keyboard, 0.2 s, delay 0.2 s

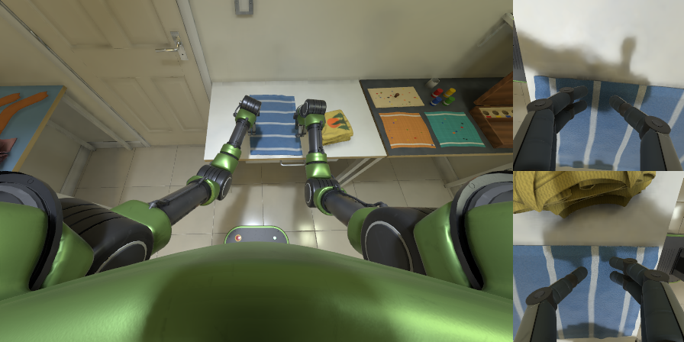R 224 760 573, 0 100 -3, 14 -3 -99, 31, tips 0 -25 145, 12 24 147, -12 23 146. L -27 760 585, 0 100 -3, -4 3 100, 31, tips 0 24 145, 12 -24 146, -12 -23 147. Base. Head 0 66. Camera 1602, 0 91 40, 100 0 0

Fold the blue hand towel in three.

R> d1 f9 w3 L> d2 f9 w3
